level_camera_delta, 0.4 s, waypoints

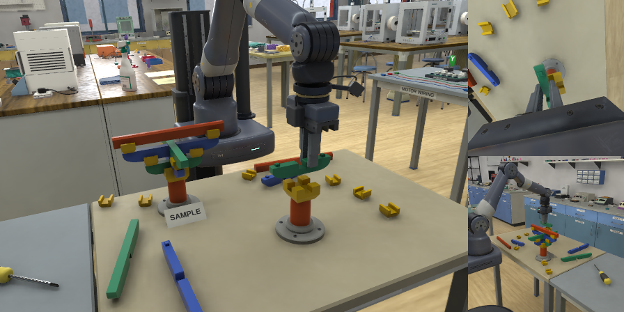R 139 279 657, 0 100 1, 37 1 -93, 15. Base. Camera 435, -2 38 93, 100 4 0

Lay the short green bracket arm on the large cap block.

R502512490499499500485 B500500500
